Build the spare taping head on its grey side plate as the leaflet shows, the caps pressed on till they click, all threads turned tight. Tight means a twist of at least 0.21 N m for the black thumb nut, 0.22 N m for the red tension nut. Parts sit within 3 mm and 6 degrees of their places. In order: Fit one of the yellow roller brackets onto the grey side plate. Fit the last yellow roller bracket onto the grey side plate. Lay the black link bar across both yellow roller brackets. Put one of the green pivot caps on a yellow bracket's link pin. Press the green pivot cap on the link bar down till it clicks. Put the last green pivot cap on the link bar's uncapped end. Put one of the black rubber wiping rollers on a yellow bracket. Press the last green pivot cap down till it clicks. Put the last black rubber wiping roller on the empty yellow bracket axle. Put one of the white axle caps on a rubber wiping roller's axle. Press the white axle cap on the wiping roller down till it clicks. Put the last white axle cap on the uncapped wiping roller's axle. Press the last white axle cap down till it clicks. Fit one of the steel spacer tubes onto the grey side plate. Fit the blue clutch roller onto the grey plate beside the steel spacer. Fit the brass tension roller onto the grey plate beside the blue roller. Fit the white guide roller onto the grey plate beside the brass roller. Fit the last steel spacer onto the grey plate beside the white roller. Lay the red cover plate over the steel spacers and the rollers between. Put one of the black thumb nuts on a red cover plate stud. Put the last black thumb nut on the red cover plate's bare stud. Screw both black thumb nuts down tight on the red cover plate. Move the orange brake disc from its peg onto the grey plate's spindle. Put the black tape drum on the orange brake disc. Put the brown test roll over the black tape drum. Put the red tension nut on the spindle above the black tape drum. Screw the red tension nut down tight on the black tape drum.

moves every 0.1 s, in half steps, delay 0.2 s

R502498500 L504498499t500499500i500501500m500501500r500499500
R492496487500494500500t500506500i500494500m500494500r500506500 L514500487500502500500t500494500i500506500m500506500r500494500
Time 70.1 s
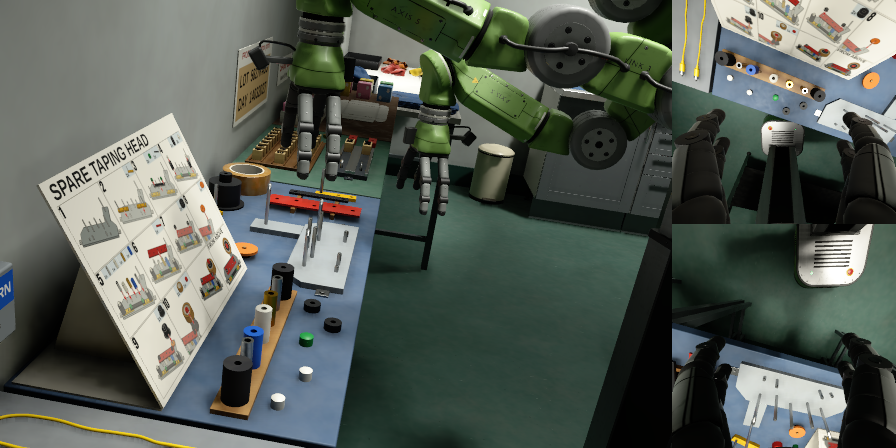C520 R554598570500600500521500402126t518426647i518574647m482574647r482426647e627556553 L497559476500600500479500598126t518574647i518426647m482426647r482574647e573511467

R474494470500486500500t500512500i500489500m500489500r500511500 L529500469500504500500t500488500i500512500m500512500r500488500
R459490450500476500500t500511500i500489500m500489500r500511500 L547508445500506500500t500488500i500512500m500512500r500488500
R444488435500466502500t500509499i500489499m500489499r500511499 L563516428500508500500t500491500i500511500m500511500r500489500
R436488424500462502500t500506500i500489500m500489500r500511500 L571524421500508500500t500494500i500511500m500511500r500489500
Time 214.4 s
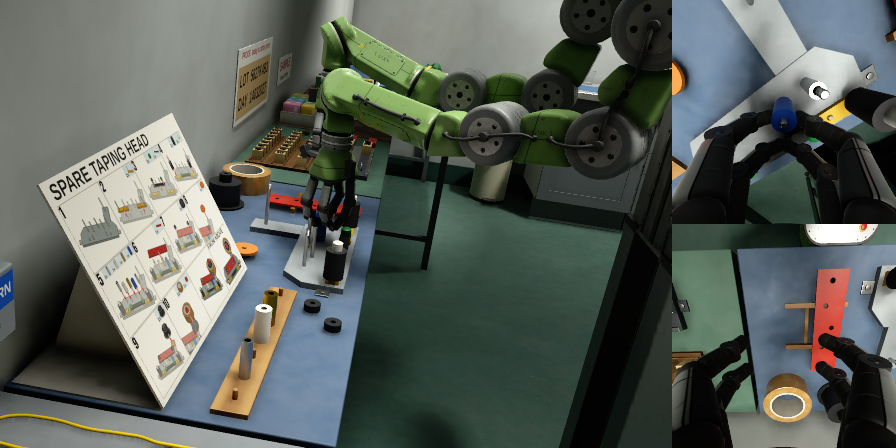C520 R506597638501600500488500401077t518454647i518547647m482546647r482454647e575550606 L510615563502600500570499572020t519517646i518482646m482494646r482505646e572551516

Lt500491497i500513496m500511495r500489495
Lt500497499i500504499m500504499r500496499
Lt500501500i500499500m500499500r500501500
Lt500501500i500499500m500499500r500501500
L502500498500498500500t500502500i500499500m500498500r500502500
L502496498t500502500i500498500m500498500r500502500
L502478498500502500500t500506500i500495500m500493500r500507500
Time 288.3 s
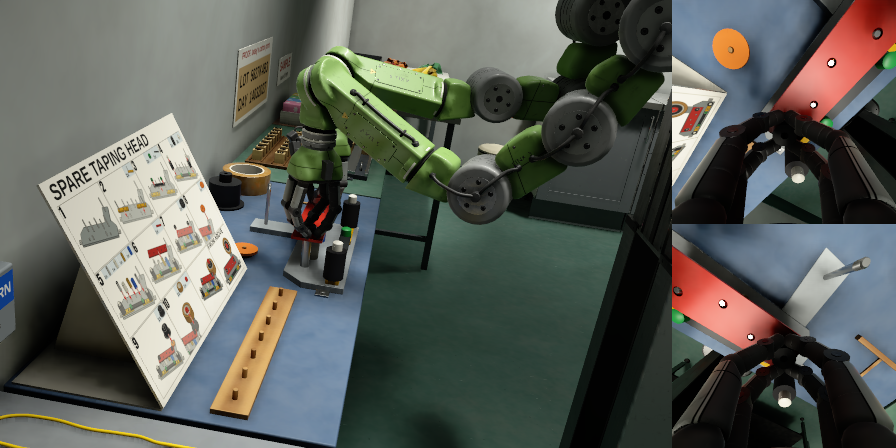C520 R506607577501600500455500589000t519494648i518507647m482507647r482493647e583546582 L501607533500600500590500543000t519507647i518492648m482490646r482510647e568571505

R504498499500610500500t499513493i500482491m500482491r500517491 L502498500500610500500t500490495i500518491m500515493r500483492
R502498500500610500500t499514493i500481490m500480490r500519490 L502496500500610500500t500489495i500519490m500516492r500482491
R502498500500608500500t499515492i500480489m500480489r500520490 L504496499500608500500t500489494i500520489m500517491r500481490
R502496500500608500500t499516492r500516491 L502496498500608500500
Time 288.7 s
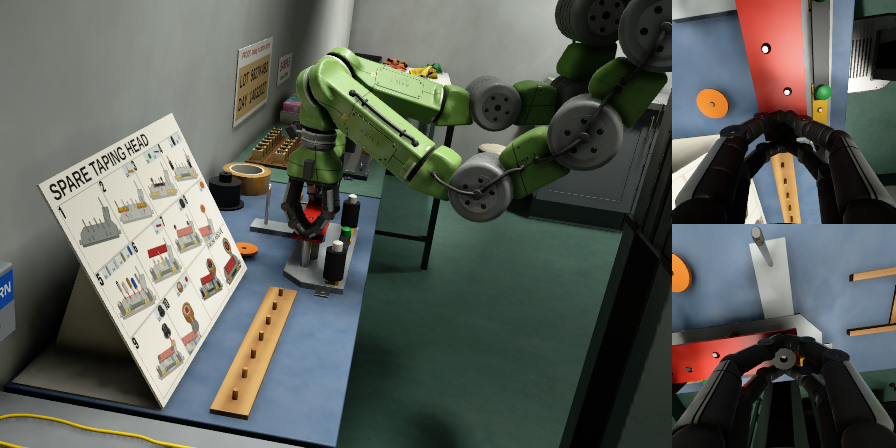C520 R506607577500600500524500597000t519495647i518506646m482506647r482495646e584550582 L501607533500600500596500473000t519506646i518495646m482495645r482507646e568570505

R502496500500610500500 L502498498502610500500
R502496500500610500500i500480490 L502496498500610500500
R502496502500608500500 L502496498500608502500
R502496502500608500500 L502496498500608502500
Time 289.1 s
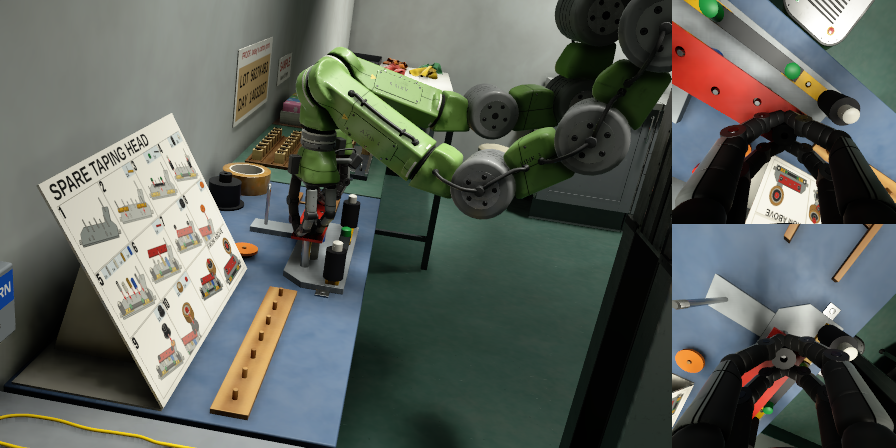C520 R506607577500600500592500539000t519495647i518506646m482504646r482498645e583554582 L501607533500600500536500407000t519506645i518495646m482496645r482506646e569569505

R502496502500610500500 L502496498500608500500
R502496500500610500500 L502496498500610500500
R502496502500608500500 L502496498500610502500
R504496501500608498500 L502496498500608502500
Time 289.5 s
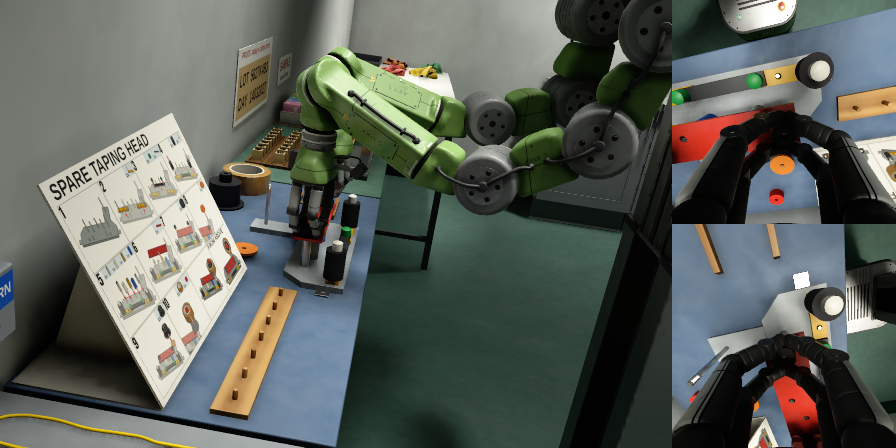C520 R506607577500600500591500459000t519496647i518506646m482504646r482498645e583558582 L501607533501600500457501410000t519506645i518495646m482495645r482506646e569567504

R504496499500610498500 L502496500498608500500
R504496499500610500500 L502496500498608502500
R504496499500608500500 L502496498500610502500
R504496499500608500500 L502496498500610500500
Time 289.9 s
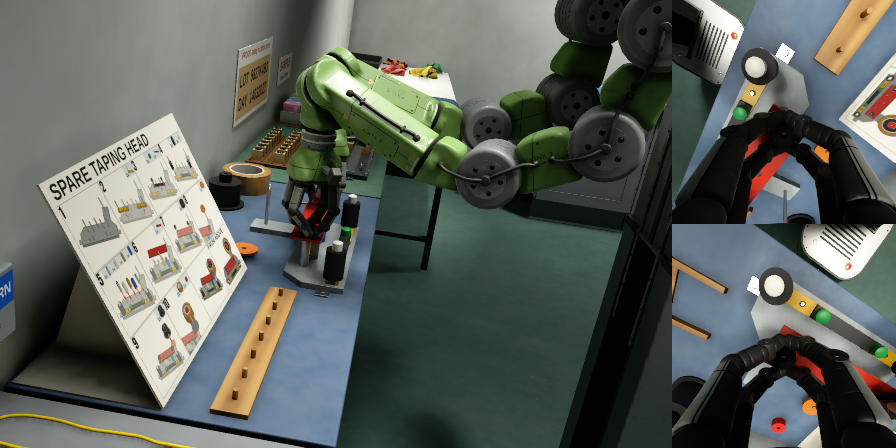C520 R506607577500600500542499409000t519496647i518506646m482504646r482498645e582561582 L501608533501600500408501460000t519506645i518495646m482498644r482504645e570564504

R504496499500610500500 L502496498500610500500
R504496499500610500500 L502496498500608502500
R504496499500608500500 L502496498502608502500
R504496499500608500500 L500496498500610500500
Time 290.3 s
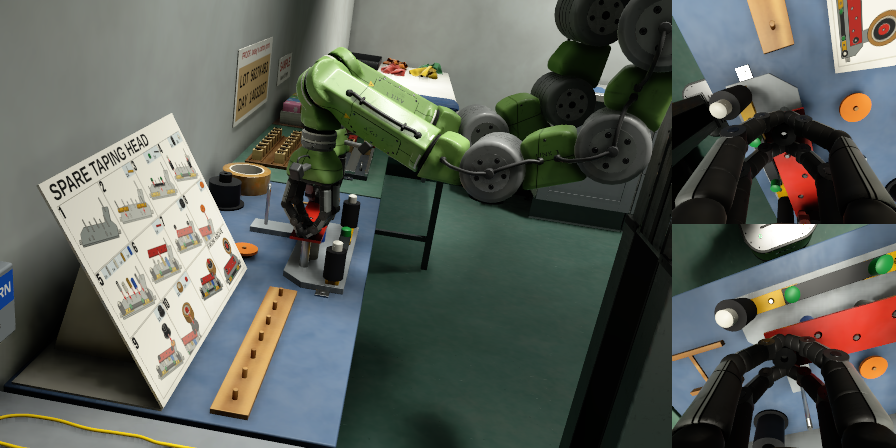C520 R506607577500600500462500408000t519496647i518506647m482504646r482498645e581565582 L501607533500600500409501541000t519506645i518495646m482498644r482504645e571562504

R502496500500608500500 L500496500500610500500m500514493
R502496500500610500500 L500496500500608502500
R502496500500610500500 L500496500502608502500
R502496500500608500500 L500496500500610500500r500483491
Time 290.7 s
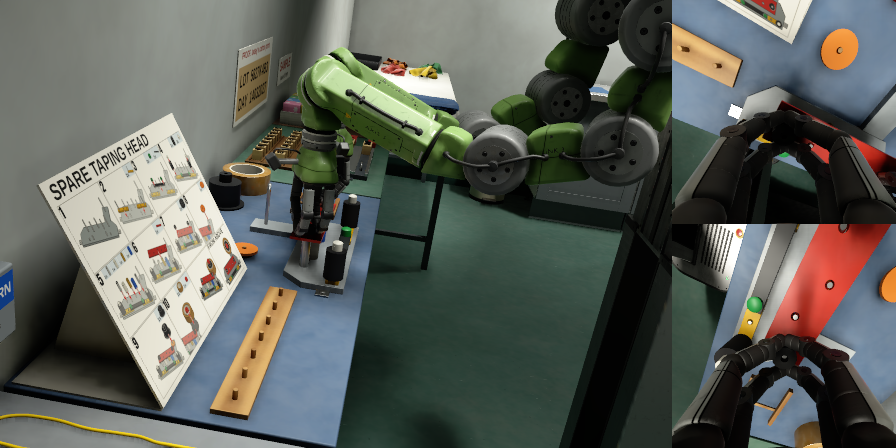C520 R506607577500600500403500474000t519496647i518506647m482505646r482498645e580568582 L501608533500600500477500597000t519506645i518495646m482498644r482504645e571559504

R502496500500608500500 L500496500500610500500t499489494
R502496500500610500500 L502496500500608500500
R502496500500584500500 L502496500500584500500
R502496500500540500500 L502496500500542500500
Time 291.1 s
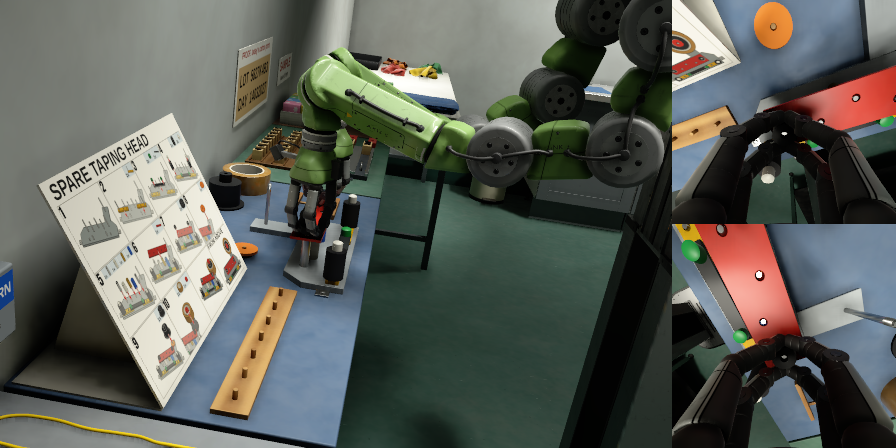C520 R506607577500600500416500554000t519496647i518506647m482505646r482498645e579570582 L501607533500600500556500583000t519506645i518495646m482498644r482505646e572555504

Rt499513494i500483491m500484492r500513494 Lt500491495i500518491m500511494r500485492
Rt499511495i500485493m500487494r500510495
hold
hold
hold
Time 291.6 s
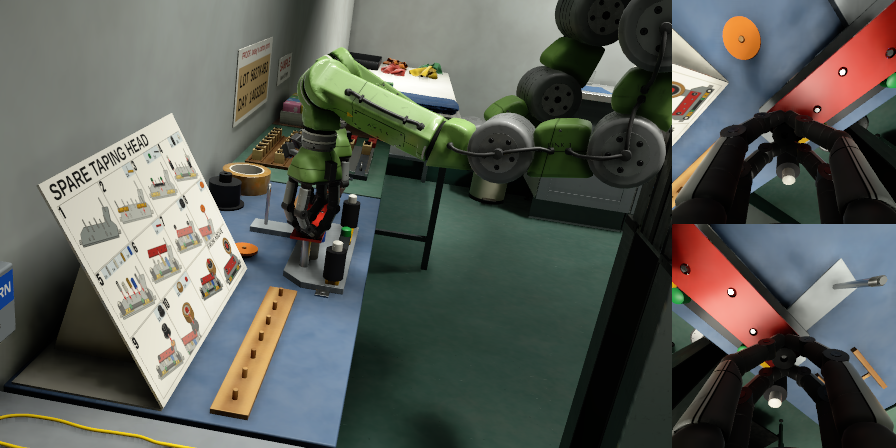C520 R506607577500600500434500575000t519495647i518506647m482504646r482498645e579571582 L501607533500600500577500564000t519506645i518495646m482498644r482505646e572554503

L502494500
Lt499492497i500515493m500508496r500488494
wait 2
R502494500t499509495i500488494m500490494r500508496 L502492502t500494497i500512494m500506497r500490495
Rt499501498i500497497m500499498r500499499 L502492500500498500500t500500499i500502497m500498500r500499498
